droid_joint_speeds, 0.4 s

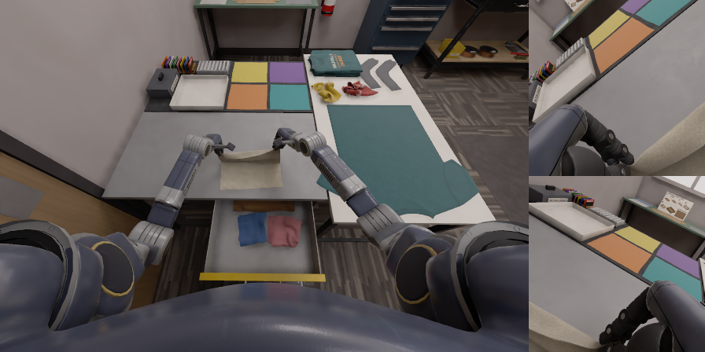R joints 28 36 -61 71 32 -39 21, 612 -51 904, 11 33 -94, 97 19 18, 0, tips 16 38 125, 25 46 124, 7 49 126, -10 43 56, -22 42 51. L joints 34 29 -50 74 10 -53 18, 602 204 872, 8 0 -100, -100 0 -8, 0, tips 15 -41 125, 25 -50 126, 7 -50 125, -10 -43 56, -22 -42 51. Torso joints 687. Base. Head 0 60. Camera 101 0 1531, 50 0 -87, 0 -100 0

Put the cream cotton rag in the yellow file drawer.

[0.21, -0.17, -0.13, 0.15, -0.01, 0.04, -0.26, 1.00, 0.000, 0.000, 0.000, 0.000, 0.000, 0.000, 0.000, 0.000, 0.000, 0.000, 0.000, 0.000, 0.000, 0.000, 0.000, 0.07, -0.05, -0.09, 0.09, -0.01, -0.18, 0.06, 1.00, 0.000, 0.000, 0.000, 0.000, 0.000, 0.000, 0.000, 0.000, 0.000, 0.000, 0.000, 0.000, 0.000, 0.000, 0.000, -0.002, 0.000, 0.000, 0.000, 0.00, 0.00]
